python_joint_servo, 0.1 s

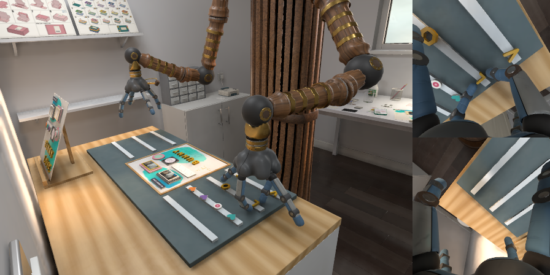R joints 80 13 -65 111 12 -115 -11, 522 -429 156, 0 -1 -100, 100 0 0, 195, tips 0 -110 179, 146 0 158, 0 109 178, -146 0 158. L joints 84 37 -98 93 37 -88 14, 554 428 36, 0 0 -100, -100 0 0, 37, tips 0 28 179, 146 0 158, 0 -28 179, -146 0 157. Torso joints 614. Base. Camera 1046 874 505, -55 -75 -36, -79 60 -6
right.servo_j([1.403, 0.220, -1.131, 1.930, 0.216, -2.009, -0.190])
right.gripper.move(0.195)
right.move_thumb(0.000, -0.110, 0.179)
right.move_index(0.146, 0.000, 0.158)
right.move_middle(0.000, 0.109, 0.178)
right.move_ring(-0.146, 0.000, 0.158)
left.servo_j([1.474, 0.650, -1.711, 1.621, 0.647, -1.528, 0.243])
left.gripper.move(0.037)
left.move_thumb(0.000, 0.028, 0.179)
left.move_index(0.146, 0.000, 0.158)
left.move_middle(0.000, -0.028, 0.179)
left.move_ring(-0.146, 0.000, 0.157)
torso.move(0.614)
base.move(0.000, 0.000, 0.000)

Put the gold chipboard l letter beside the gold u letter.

right.move_index(0.145, 0.000, 0.158)
right.move_ring(-0.146, 0.000, 0.157)
left.gripper.move(0.023)
left.move_thumb(0.000, 0.023, 0.179)
left.move_index(0.145, 0.000, 0.158)
left.move_middle(0.000, -0.023, 0.179)
left.move_ring(-0.146, 0.000, 0.158)
